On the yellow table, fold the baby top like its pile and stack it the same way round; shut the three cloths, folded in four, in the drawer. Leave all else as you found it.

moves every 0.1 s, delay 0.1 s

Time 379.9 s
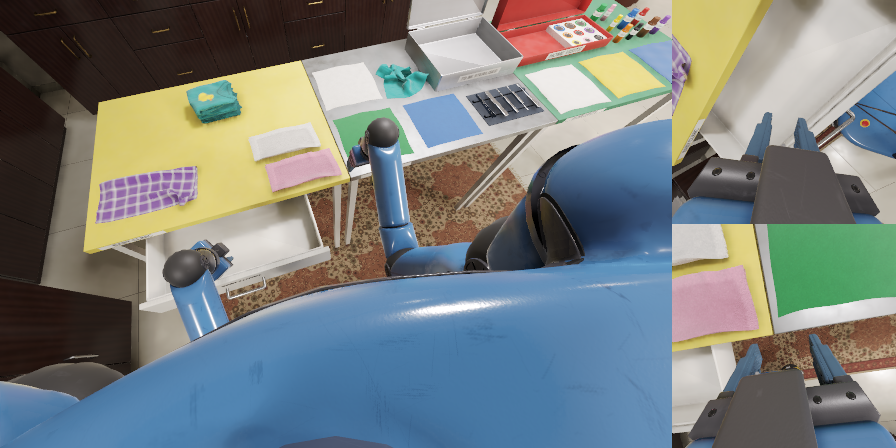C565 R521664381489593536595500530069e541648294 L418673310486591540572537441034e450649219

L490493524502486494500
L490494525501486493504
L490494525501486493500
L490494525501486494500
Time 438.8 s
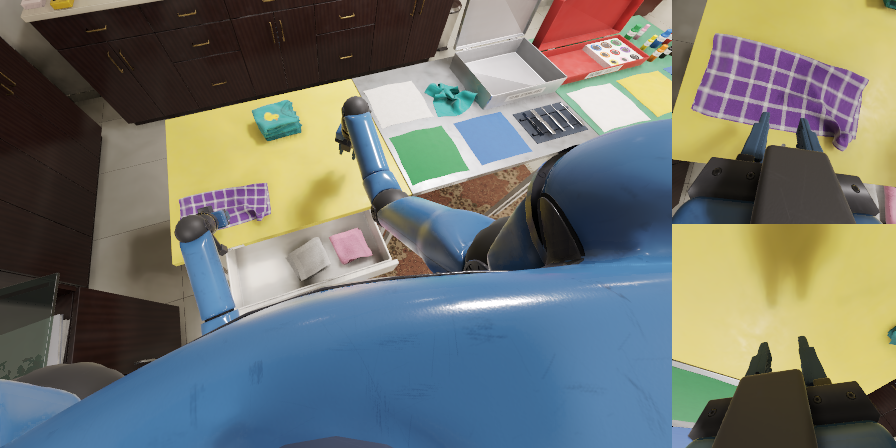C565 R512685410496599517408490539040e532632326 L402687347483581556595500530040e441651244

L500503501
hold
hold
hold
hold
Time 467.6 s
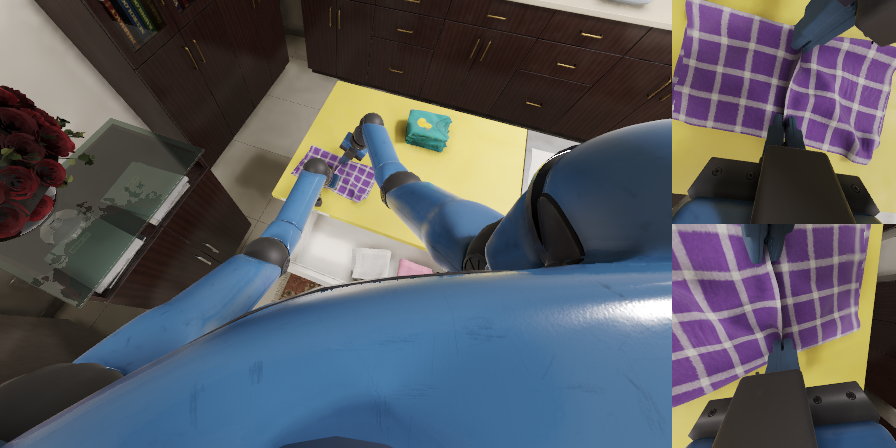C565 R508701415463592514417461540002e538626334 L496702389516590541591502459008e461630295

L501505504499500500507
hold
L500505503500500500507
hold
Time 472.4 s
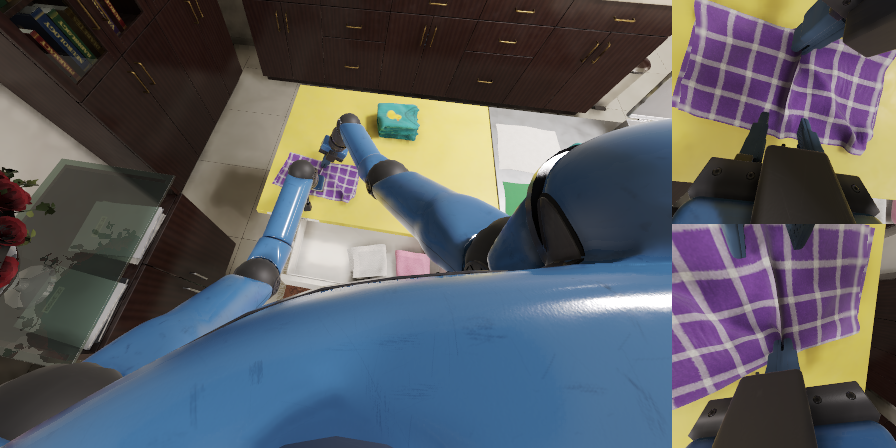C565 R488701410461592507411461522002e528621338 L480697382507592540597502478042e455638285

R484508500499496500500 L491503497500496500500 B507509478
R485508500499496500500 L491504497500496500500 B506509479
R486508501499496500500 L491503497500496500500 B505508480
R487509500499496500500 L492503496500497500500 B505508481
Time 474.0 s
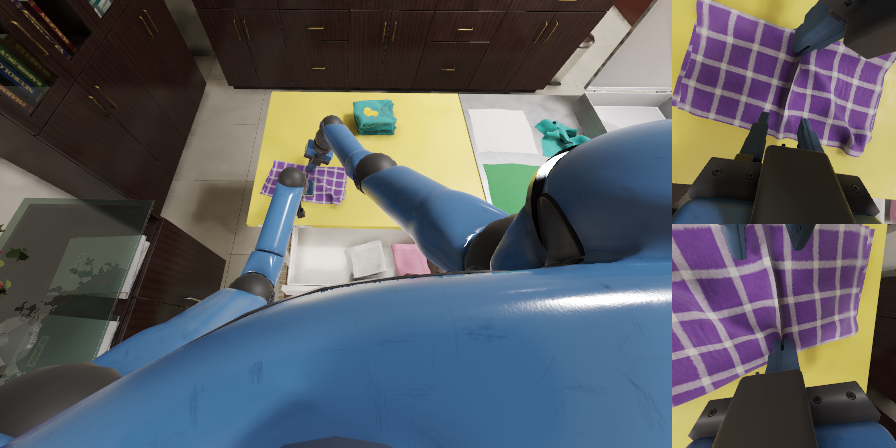C565 R475701405461592502409461510002e521616339 L471697376502592540600502491042e452642278

R498509504499500500500 L499503503497500500500
L498503504493501501503
L498504505488502501500
L498507505485502501500
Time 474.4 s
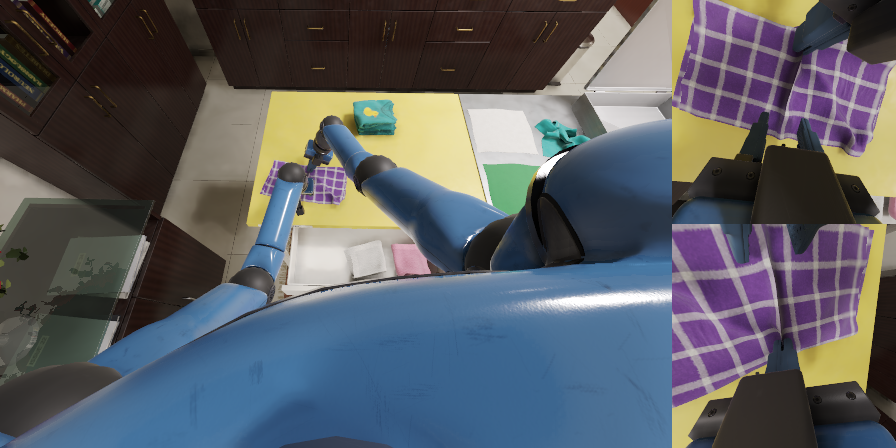C565 R475700405461592502409461510002e522617339 L471698377501594533599502490042e452640281

L498510506484502501500
L499512506485501501500
R498509505 L500513507488501501500
L501513506491501500500
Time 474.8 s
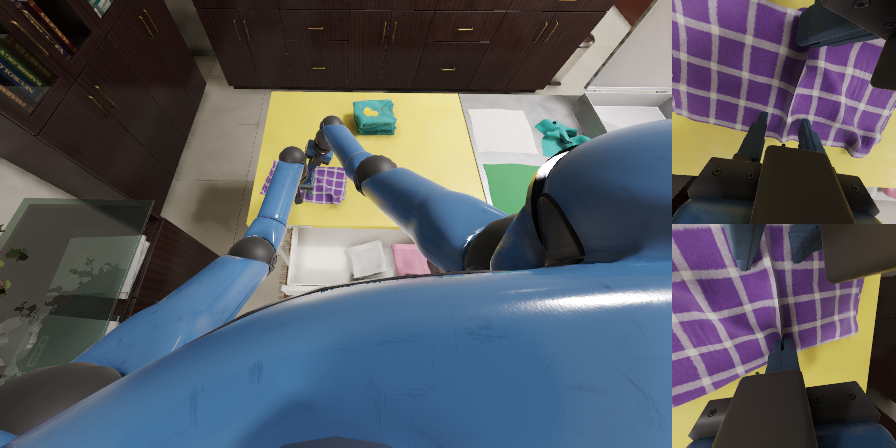C565 R475701405461592502409461510002e522617338 L470701378500599512599501487045e454631296

L501509504495500500500
hold
hold
hold
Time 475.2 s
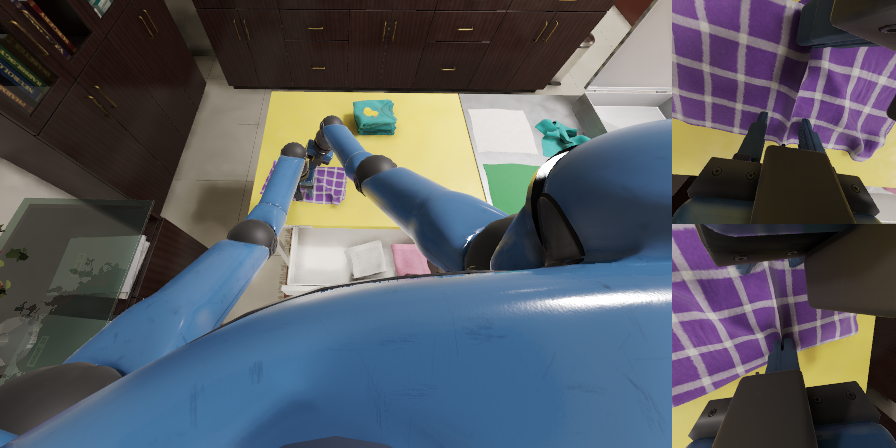C565 R475700405461592502409461510002e522617338 L470703378500600506599501487045e455624303

hold
hold
L500504504
hold
hold
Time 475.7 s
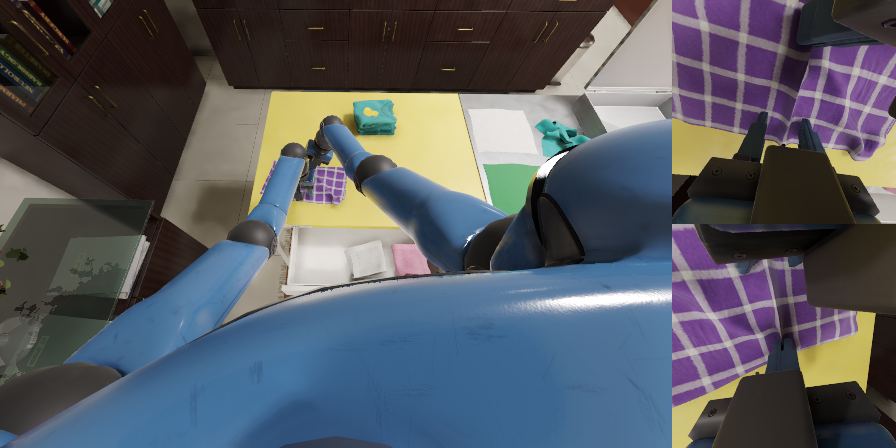C565 R475700405461592502409461510002e522617338 L470703378500600506599501487045e455624303

hold
L501505505
L501507505
L501509505500500500497
L500510505499500500497
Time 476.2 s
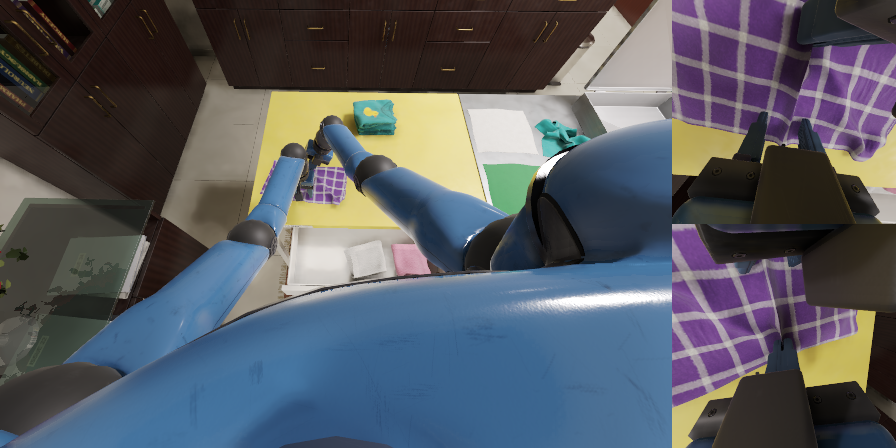C565 R475700405461592502409461510002e522617339 L470703378500600506599500487045e455624303

L500510504499500500497
L500509504
hold
hold
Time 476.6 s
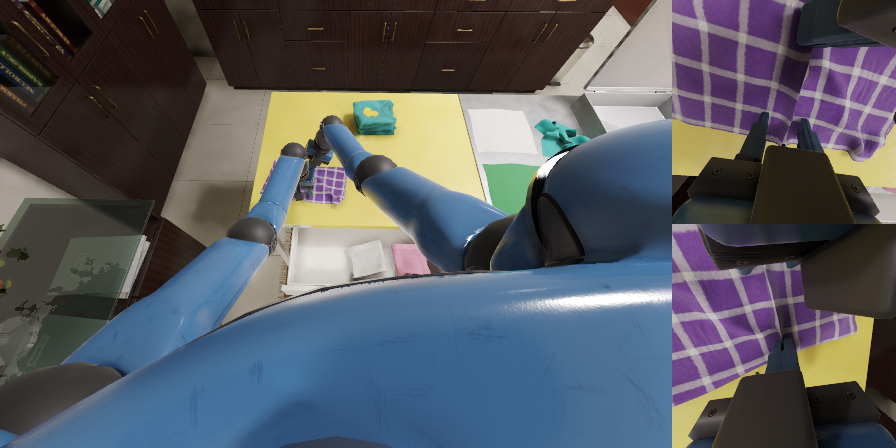C565 R475700405460592503409460510002e521617339 L470703378501600505599500487042e455623304

hold
hold
hold
hold
hold
hold
hold
hold
hold
hold
hold
hold
hold
hold
hold
hold
hold
hold
hold
hold
L500508504
L500509504
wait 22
L500509504500500500495
hold
hold
hold
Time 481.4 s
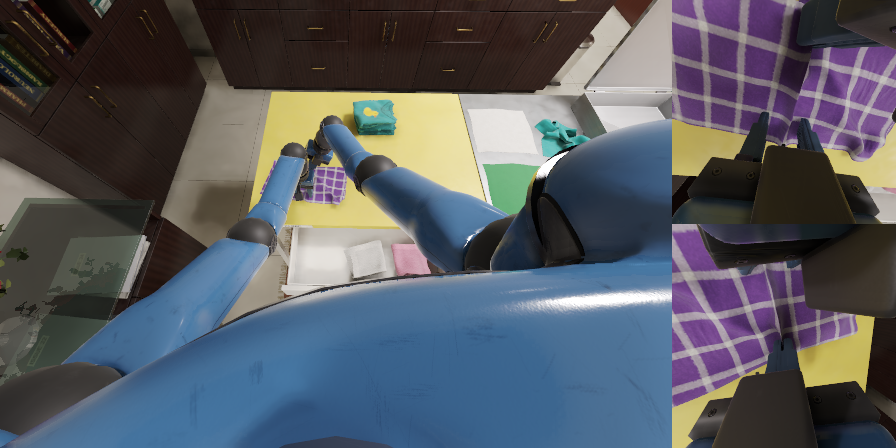C565 R475700405461592502409461510002e522617339 L470703378501600506599500487042e455623304

hold
hold
L500509504500500500496
hold
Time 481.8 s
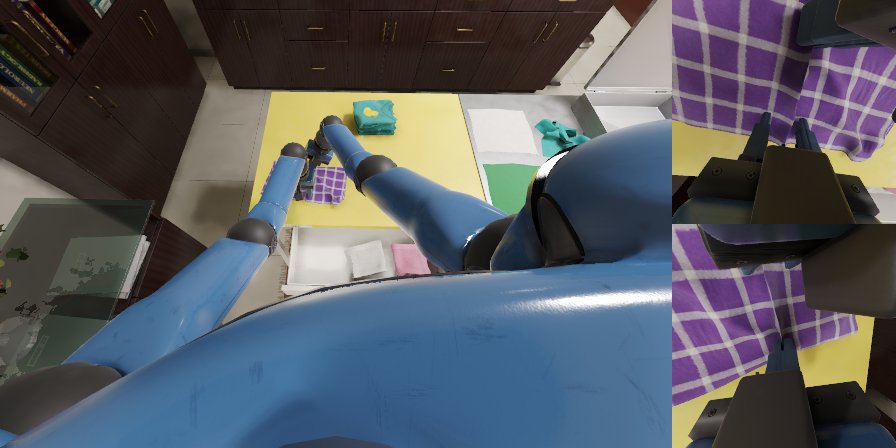C565 R475700405461592502409461510002e522617339 L470703378501600506599500487034e455623304

hold
hold
L500509504499500500496
hold
hold
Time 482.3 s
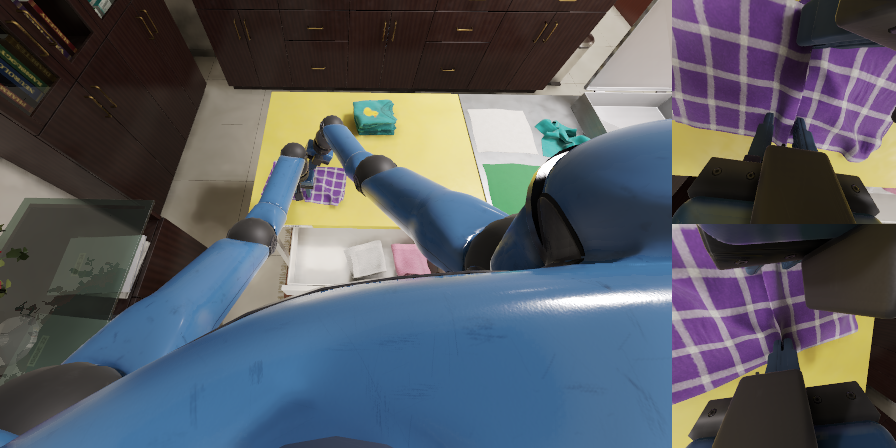C565 R475700405461592502409461510002e522617339 L470703378501600505599500487030e455623304

L500510504
L500509504500500500496
hold
hold
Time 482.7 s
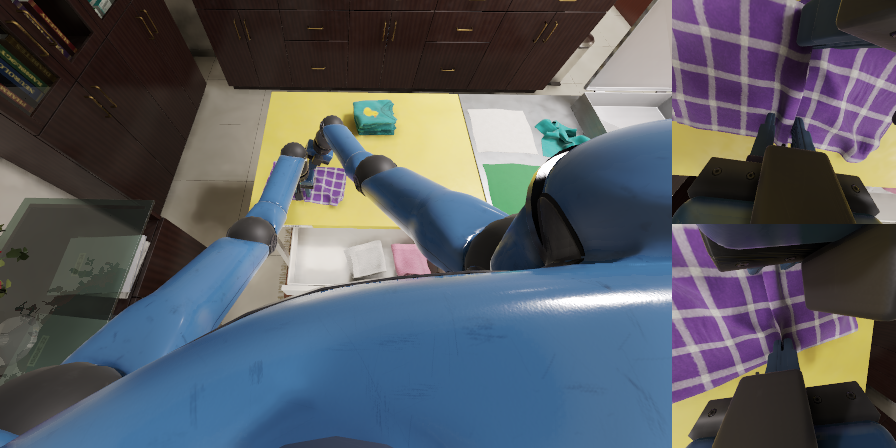C565 R475700405461592502409460510002e521617339 L470703379501600505599500487026e455623304

hold
L500510504500500500495
L500509504
hold
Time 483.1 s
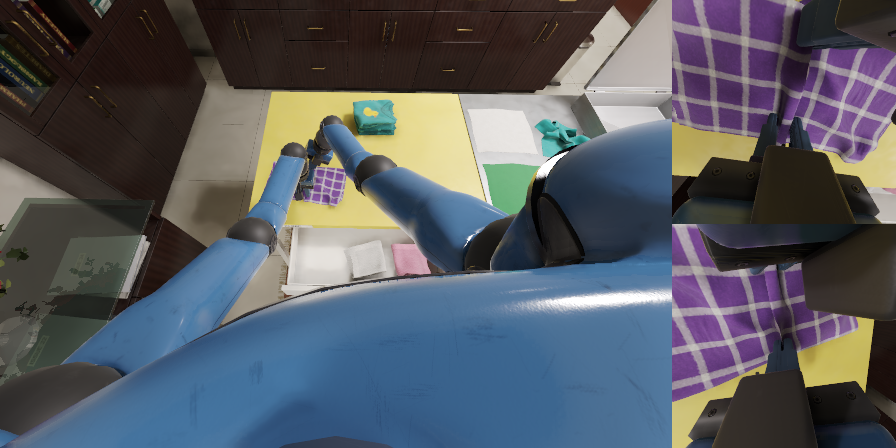C565 R475700405461592502409461510002e521617339 L470703379501600506599500487021e455623304

hold
L500510503500500500496
hold
L500509503
hold
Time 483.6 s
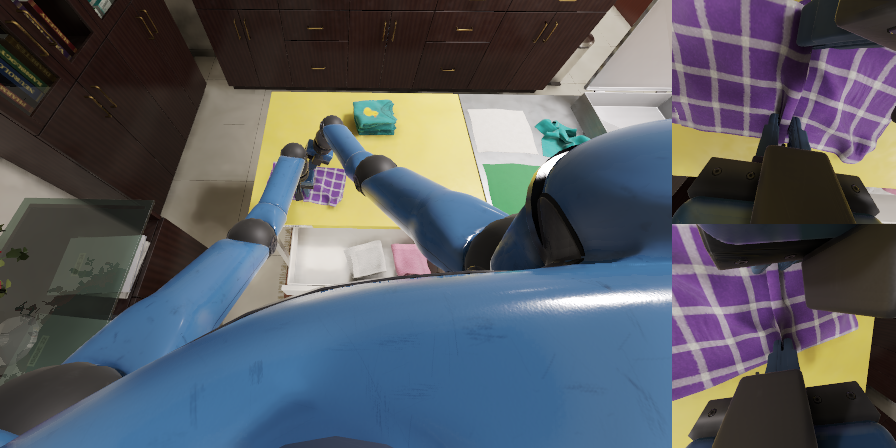C565 R475700405461592502409461510002e521617339 L470703379501600506599500487018e455624304

L500510503499500500496
hold
hold
hold
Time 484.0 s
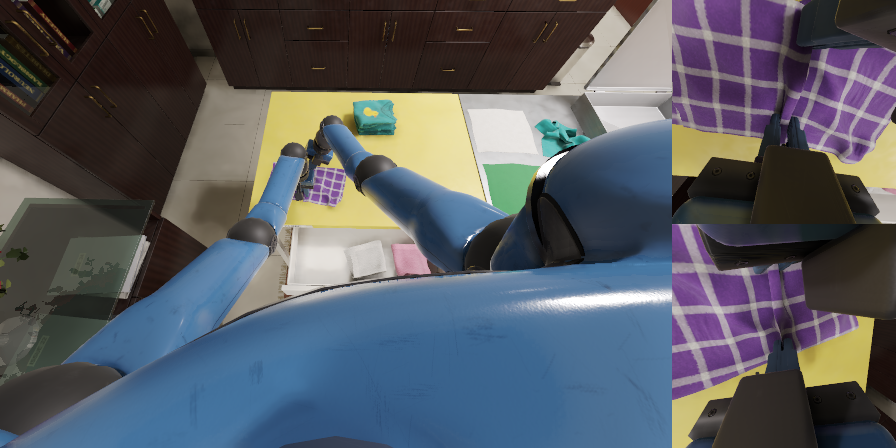C565 R475700405461592502409461510002e521617339 L470703379501600506599500487014e455623304

L500509503499500500496
hold
hold
L500510504
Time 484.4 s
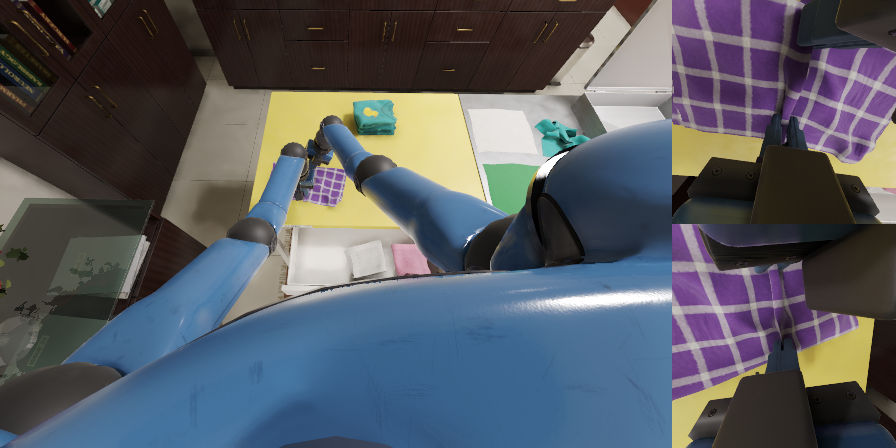C565 R475700405461592502409461510002e522617339 L470703378501600505599500487012e455623304

L500510504500500500496
L500509503
hold
hold
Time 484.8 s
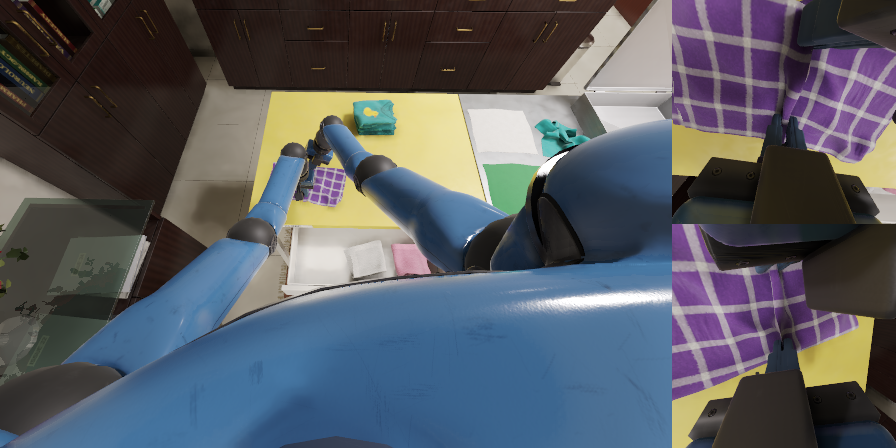C565 R475700405461592502409461510002e522617339 L470703379500600506599500487010e455623304

L500510504499500500495
hold
L501510503
hold
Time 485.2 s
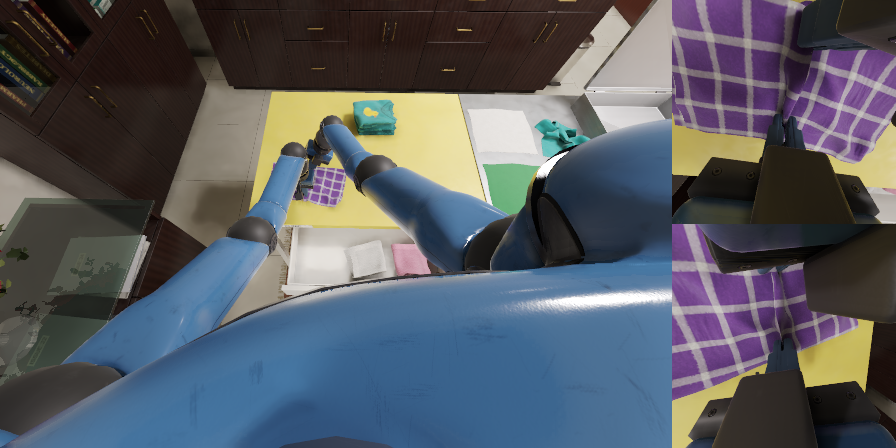C565 R475700405461592502409461510002e522617339 L470703379500600506599500487008e455623305

hold
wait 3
R498506506499501498500 L500504503501501502500
R497500507499501496500 L500498502503501505500
R497493506499502494500 L500490501505501508500
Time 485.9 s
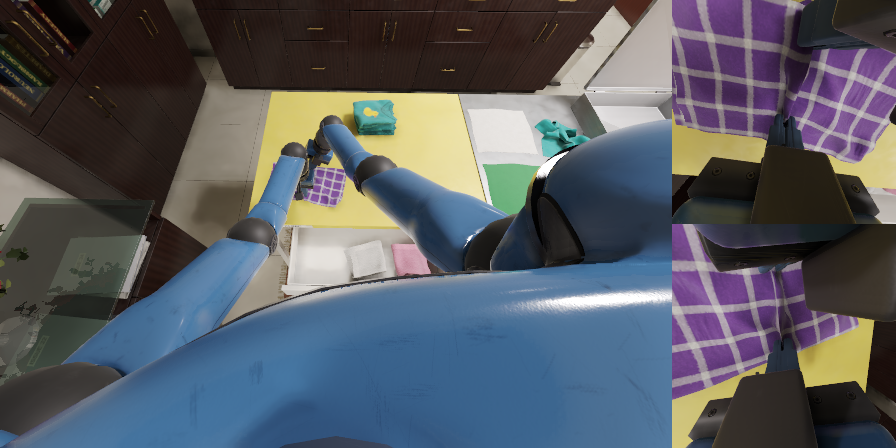C565 R475700405461592503408461511002e521618338 L470702378499600506599502487004e455624303

R497487506500503493500 L500482501506502510500
R497483505500503492500 L500478501507502511500
R498481504500503492500 L500476501507501510500
R499480504499503495500 L500476501507502507500
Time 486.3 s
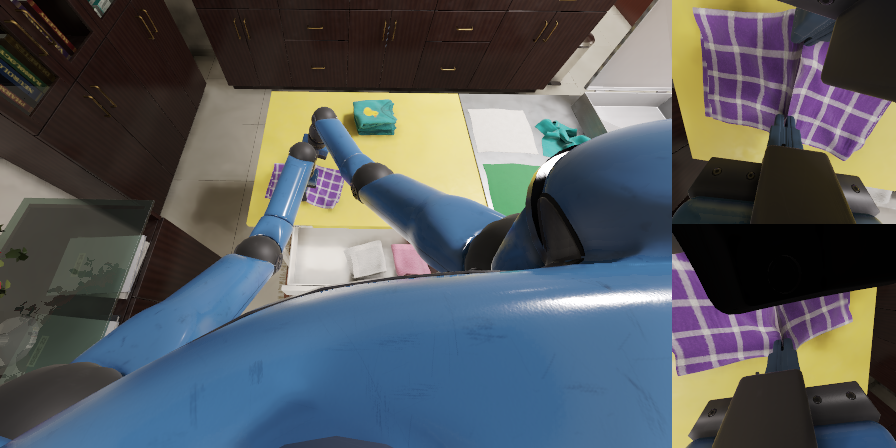C565 R474693405471596503405471514002e520620335 L470694378486598516597517485003e457631295

R499478504499503499500 L499476501507503504500
R500475503500503501500 L499475502507504502500
R501475502500503501500 L500475502506504501500
R501477501500503502500 L499477501506505501500
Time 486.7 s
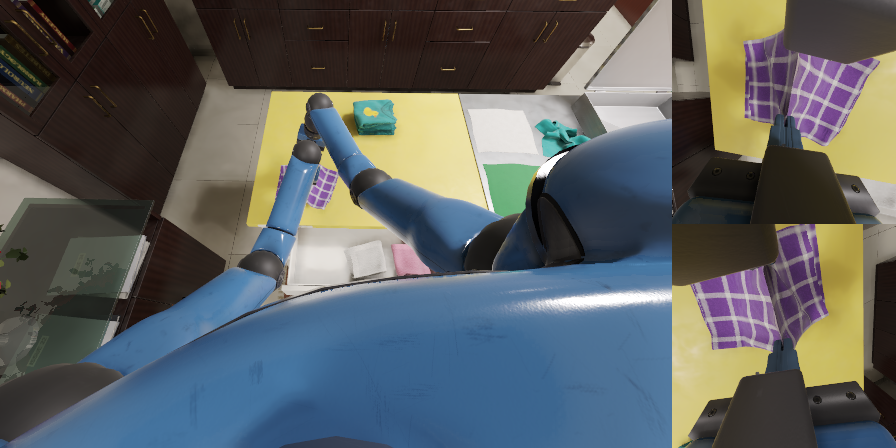C565 R475681405475597504405475519002e520623333 L470682377480594528595525484003e458635288

R502480502500505502500 L499480501506506501500
R503484501500509502500 L498485501503508501500
R504487501499512503500 L497487503501512501500
R506489500499513503500 L496489503501514502500
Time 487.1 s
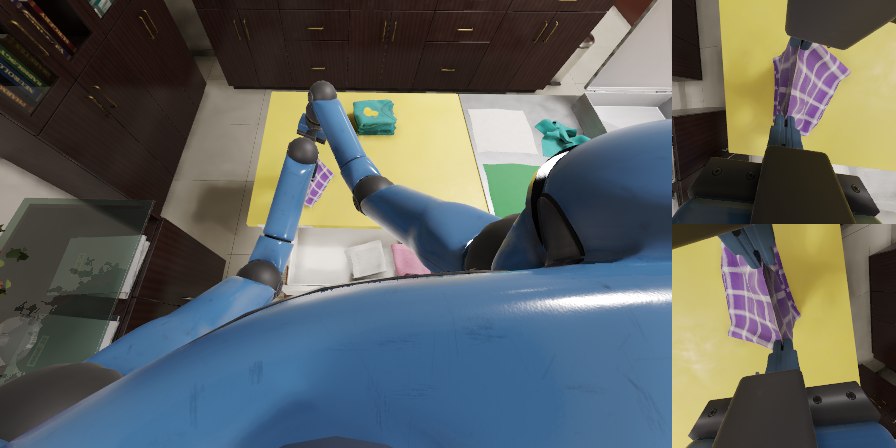C565 R477671404473596507408472527002e522626330 L469672377482591537593528477003e456638285

R508490499499514503500 L496490503501514503500
R509492498499514503500 L496491504501513502500
R509494498499514503500 L496493504501513502500
R508497497499514502500 L497497504501514502500
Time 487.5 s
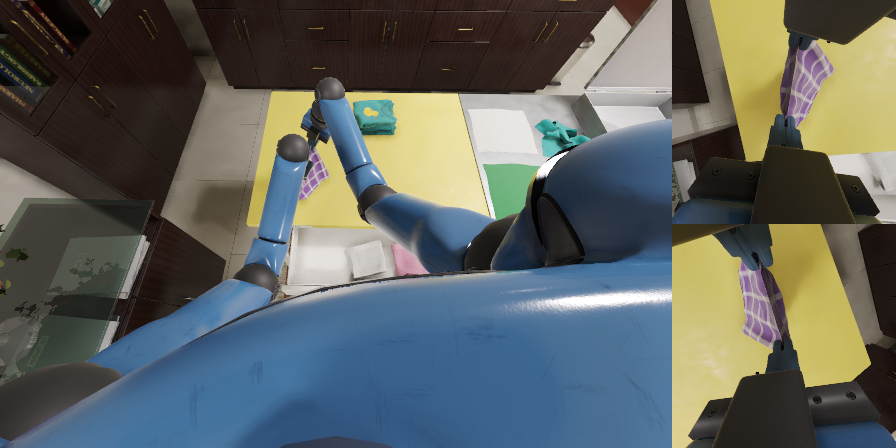C565 R480665402470595512417468546002e525630326 L468666377488590541586531458003e454639283

R507499497500513502500 L498500504500514502500
R508501497500513502500 L498501504500513503500
R508502497500514502500 L499501505500513503500
R508502496500514502500 L500501505499514503500
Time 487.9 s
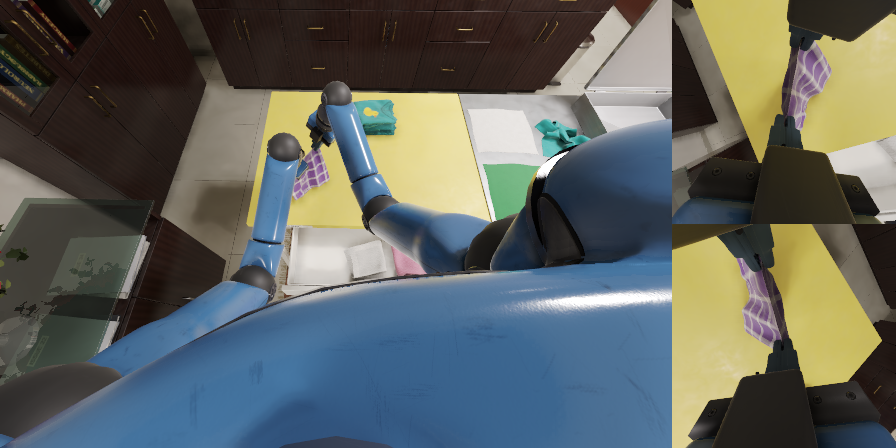C565 R484664399470594518430466562002e527634321 L467665378493589544574534442003e453640282

R509501495500514502500 L500501505499514502500
R509501495500514502500 L501502505500513502500
R508502494500514502500 L501502505500513503500
R507502494500514501500 L501502504500514503500
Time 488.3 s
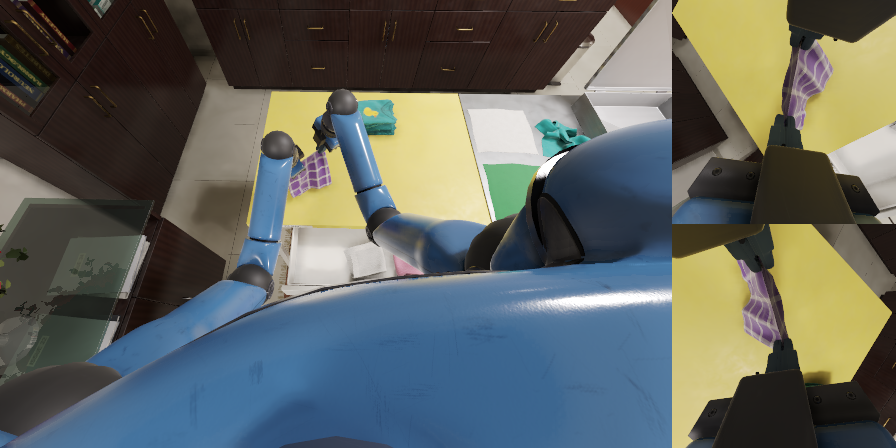C565 R488663396472593525446463576002e530638316 L467665380499589545559537428003e451640283

R507502494500514501500 L501502504499514502500
R507503493500514502500 L501502504499514502500
R507503493500514502500 L501502505500513503500
R507502493500514502500 L502502506500513503500
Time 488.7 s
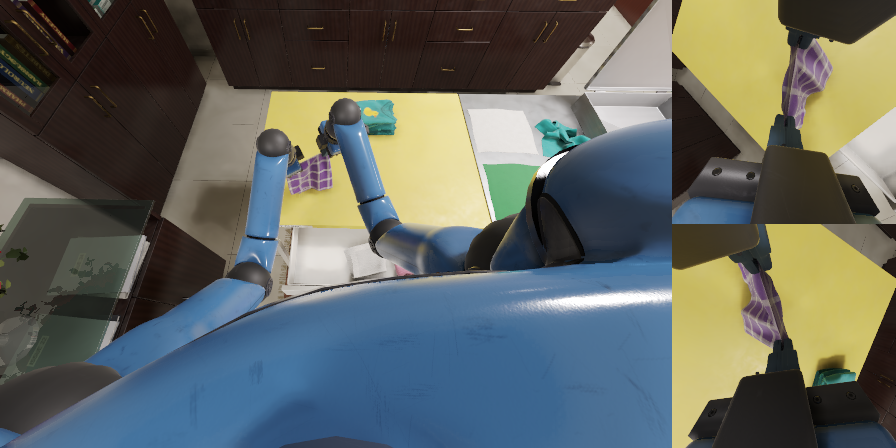C565 R492663393475592531464462585002e532642310 L467665381505590544541538417003e450639284

R507502493500514501500 L504502506500514502500
R506502493500514501500 L504502505500514502500
R506502493500514501500 L504502505500514502500
R506502493500513502500 L505502506500513502500
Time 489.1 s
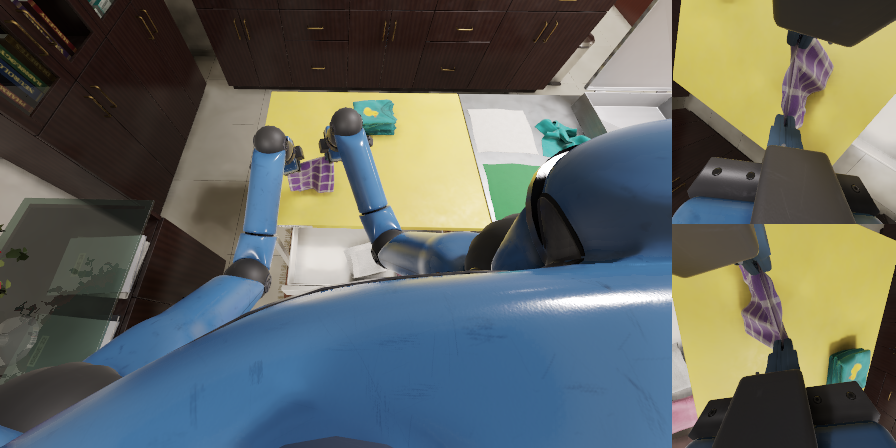C565 R495663389480591536484461591002e533644304 L469665382511590542521539411003e450638286

R505502493500512502500 L505502506500512502500
R504502495500510501500 L504502505500510502500
R503502496500507500500 L503502504500507501500
R501502499500504500500 L501502503500504500500
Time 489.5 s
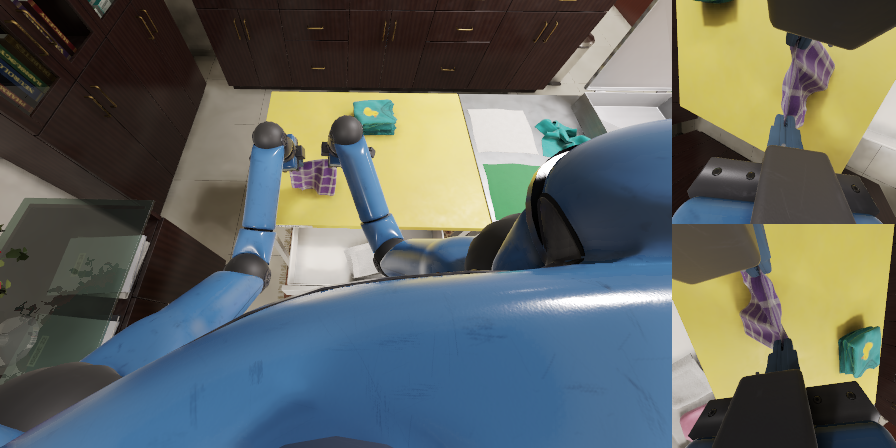C565 R498663385485591539502461592002e534646300 L471664384515590540504540408003e450637288

hold
hold
hold
hold
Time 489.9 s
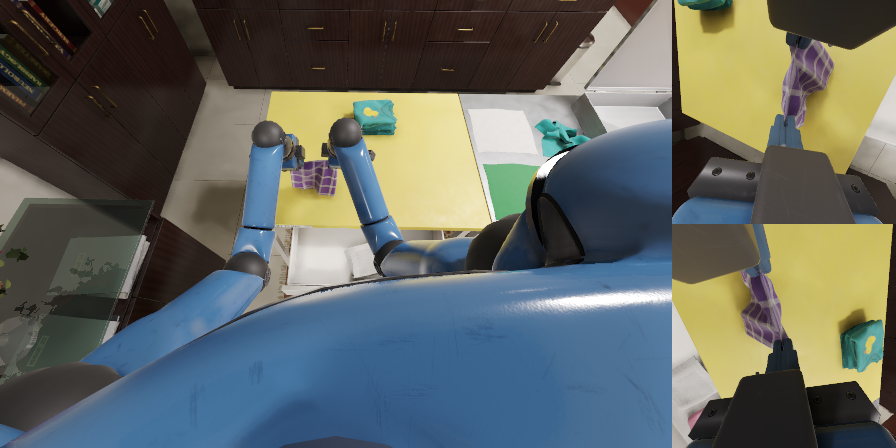C565 R498663384486591540505460592002e534646299 L471664384517590539500540408003e450636289

hold
hold
L500502503
hold
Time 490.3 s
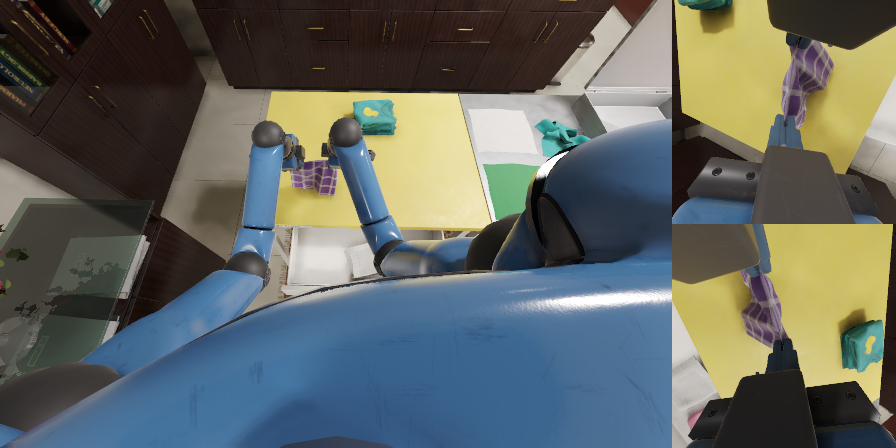C565 R498663384486591540505460592002e534646299 L471664384517590540500540408003e450636289

hold
hold
hold
hold
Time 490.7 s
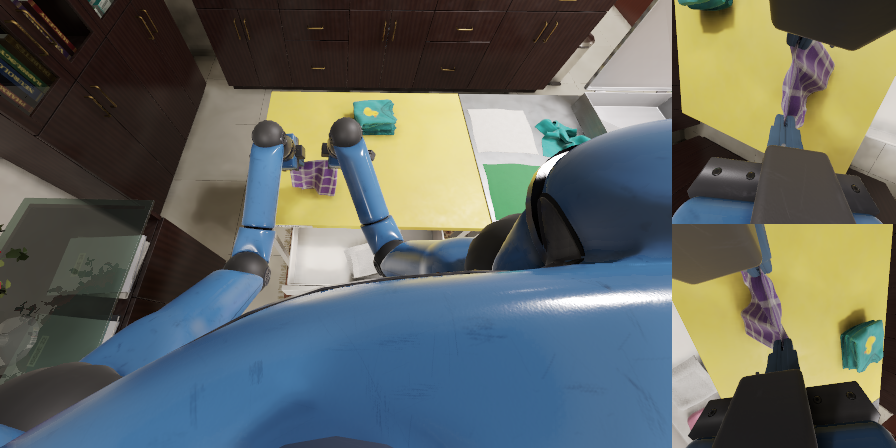C565 R498663384486591540505460592002e534646299 L471664384517590539500540408003e450636289

hold
R500506501 L501505502
R502510500501500500500 L502508502501500500500
R503514497502500500500 L503511500
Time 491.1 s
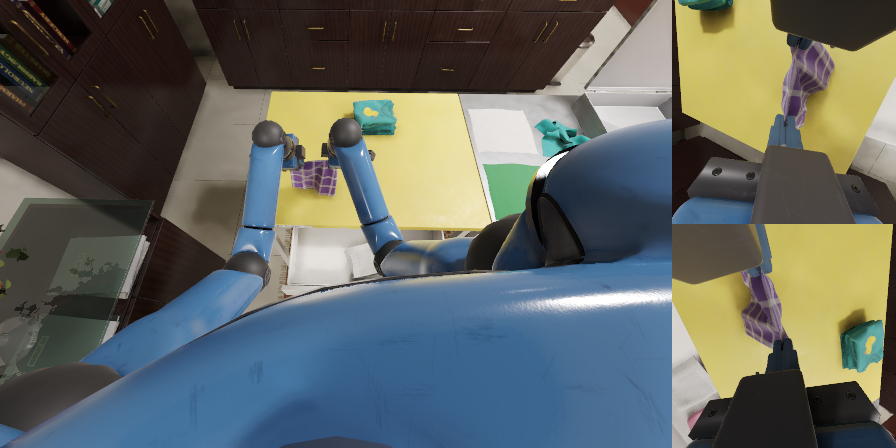C565 R498664384486591540505460592002e534647298 L471665384517590540500540408003e450636289

R504515495502500500500 L504513498502500501500
R503514492502501500500 L504514494502499501500
R503513489502501500500 L504512491502499500500
R503512486502500500500 L503512487502500499500
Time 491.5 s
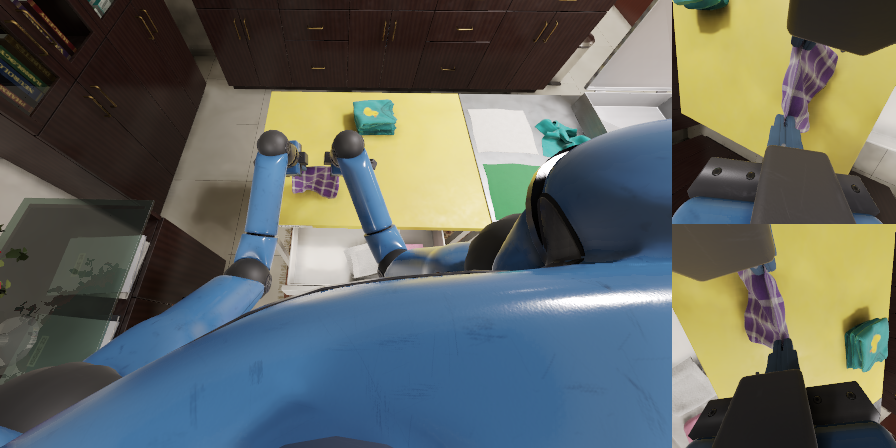C565 R500669381486589543506458590002e537648292 L473669382516589542501542409003e450639285

R502511484502500500500 L502511485502500500500
R501511484503500500500 L502511484502500500500
R501511485503500500500 L502511485503500500500
R501511485503500500500 L501512486503500500500
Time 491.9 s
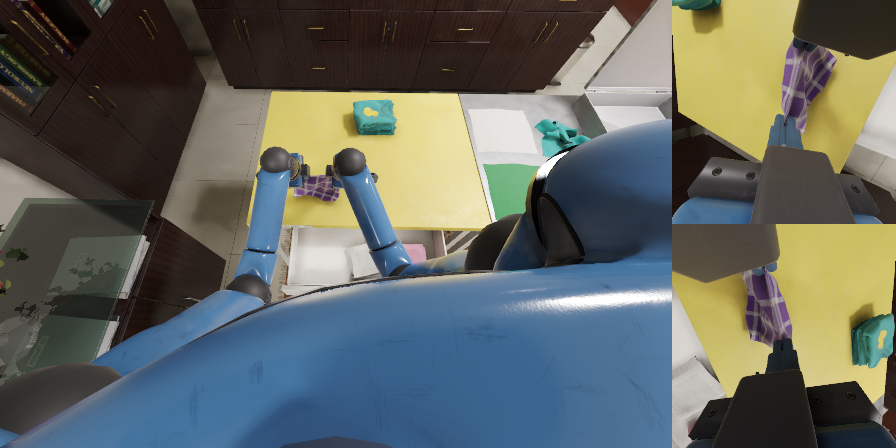C565 R501673374486588546506454589002e540650283 L474673375516588545501545411003e450643276

R500512485503500500500 L500512486503500500500
R499512486503501500500 L500512486503500500500
R499512486503501500500 L500513485503500500500
R499513486503500500500 L500513486503500500500
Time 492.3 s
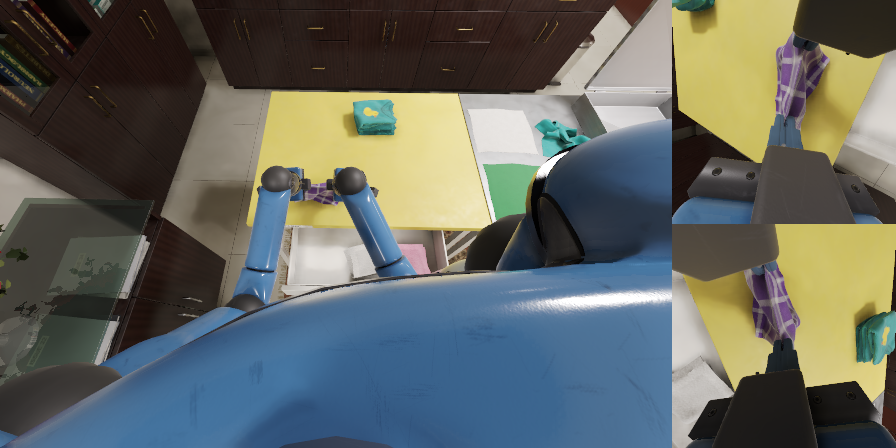C565 R501678367487585550507450586002e545651274 L474678368516586549501550413003e448647266

R500514486503500500500 L500514487503500500500
R500514487503500500500 L499515487503500500500
R499515488502500500500 L499515488503500500500
R499516488502500500500 L500515488502500500500
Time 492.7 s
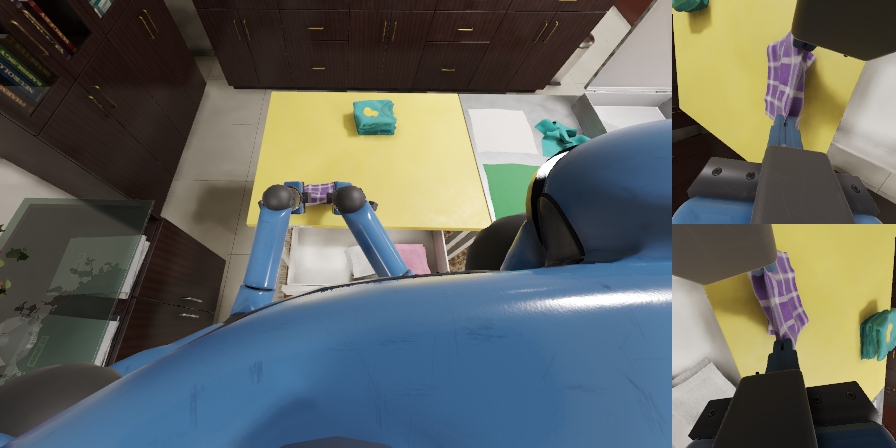C565 R501683361487583554507446584002e549651266 L474683361516583553502554416003e447649257

R500516488503500500500 L500515489502500499500
R499516489503500500500 L499516489503500499500
R499516489502500500500 L499517489503500500500
R500517489502500500500 L500517490
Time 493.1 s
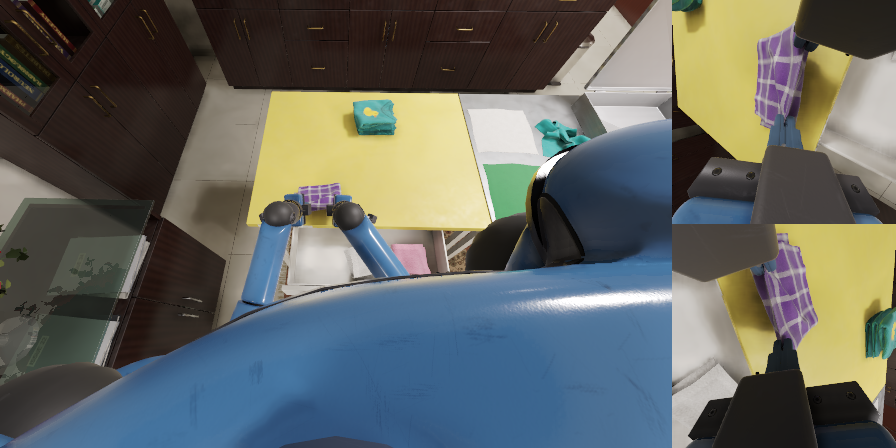C565 R501689355487581558507443582002e554650260 L474689356517581557502557418003e445651249

R500517490502501500500 L500518491502499500500
R500517491502501500500 L499518492502499500500
R499517493502500500500 L499516493502500500500
R499514494 L500514494
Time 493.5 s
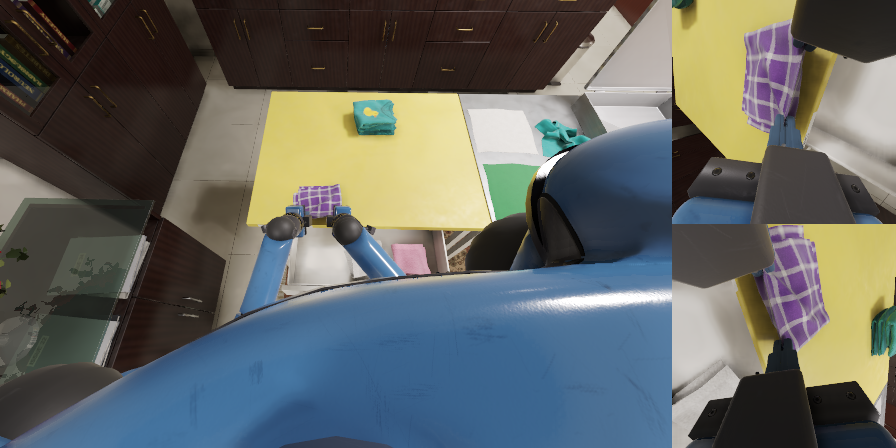C565 R501695350487579560507440580002e558649257 L474695351516579560503560420003e444651242

R500510496501500500500 L500511496501500500500
R500506499
hold
hold
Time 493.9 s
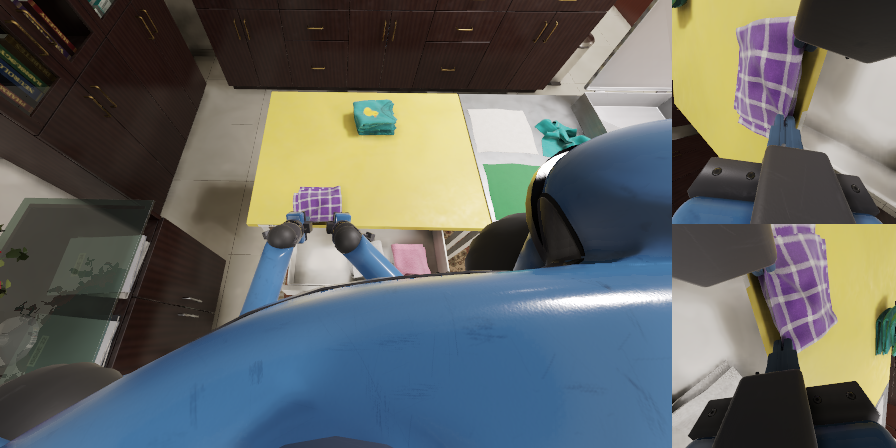C565 R501699348487578562507439579002e560649256 L474699349516578561503561421003e443651239

hold
R500497503499500500500 L499497503
R500491506 L499491505499500500500
R500485509498500500500 L500485509498501500500
R499481512497499500500 L500481512497501500500
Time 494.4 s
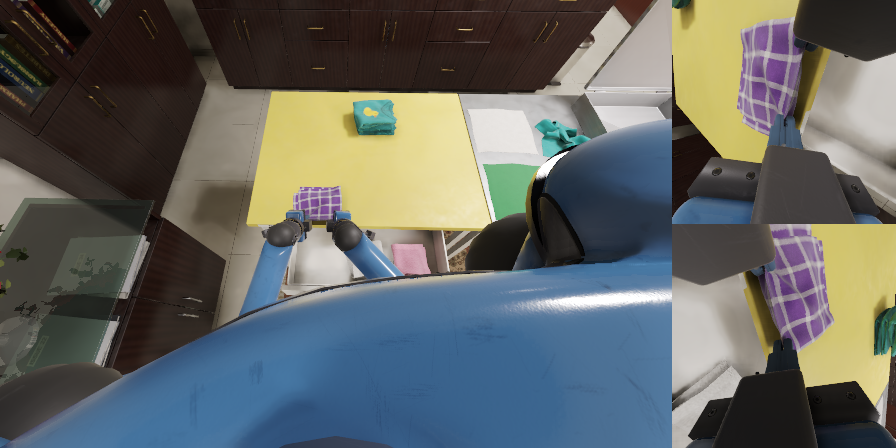C565 R501697349487578561507439579002e559649256 L474697350516578561503561421003e443651240

R500478515496500500500 L500479514496500500500
R500478516496500500500 L500479515496500500500
R500479517496500499500 L500478517496500500500
R500479518496500499500 L499479518496500500500
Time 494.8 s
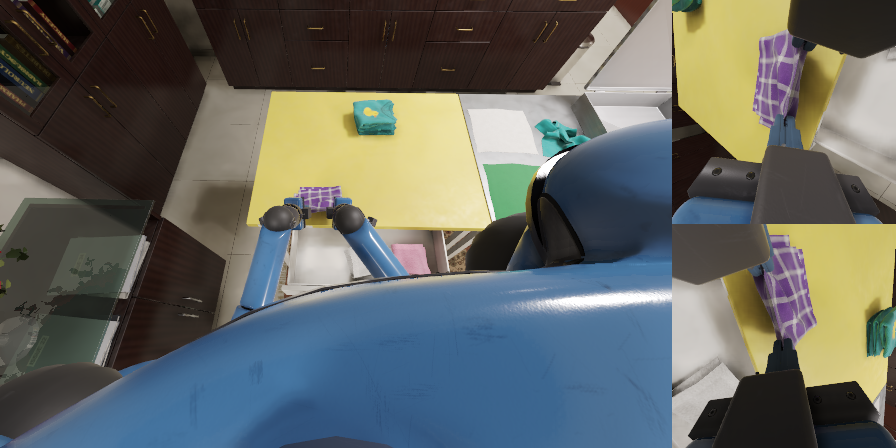C565 R501687354486581557507444582002e554650260 L474687355517581557502557418003e445651248

R500479519496500500500 L500480520496501500500
R499480520496500500500 L500481520496501500500
R500481521496500500500 L500480521496500500500
R500482521497499500500 L500481522496500501500
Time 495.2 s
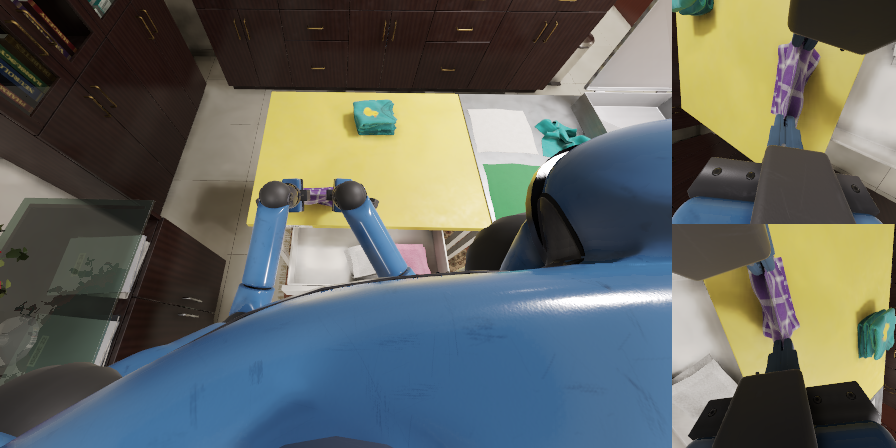C565 R501677362487584552507449586002e547651270 L474677363517584552502552415003e447649260

R500482522497499500500 L501482522496500501500
R500483523496500500500 L501483523497500500500
R500485524497500500500 L500485524497500500500
R499487525497500500500 L500487525497501500500
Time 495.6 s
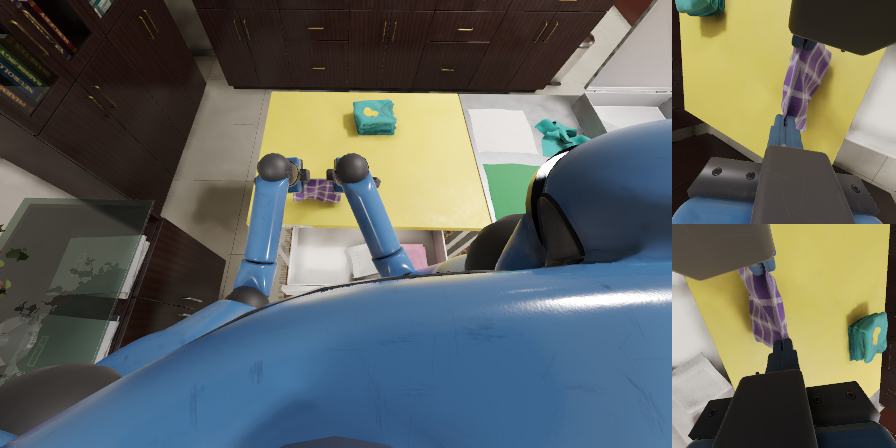C565 R501668371486587547506453588002e541651282 L474668372516587547501547412003e449644273

R499489526497500500500 L500489526497501500500
R500491527497500500500 L500491527497500500500
R501493527 L501492528497500500500
R500494526498500499500 L501493527
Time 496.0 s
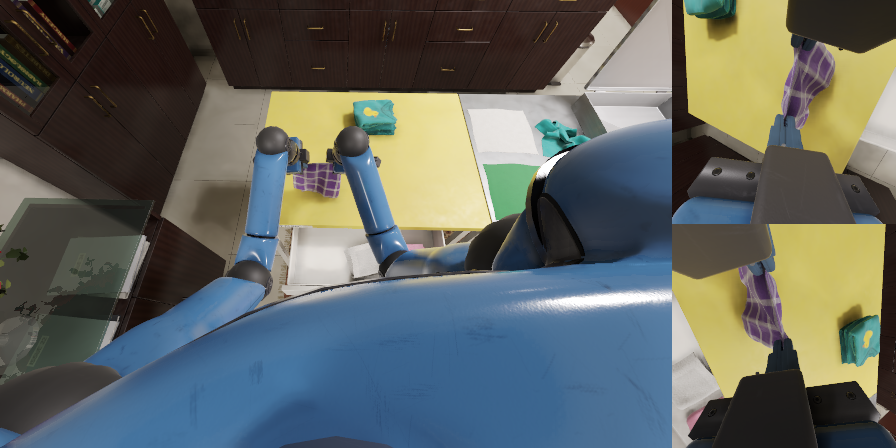C565 R502662382486589543506457590002e536648295 L474662382517589543501543410003e451638286

R500496522498500500500 L500496522499500500500
R499498516 L500499516499500500500
R499500508 L500500510
hold
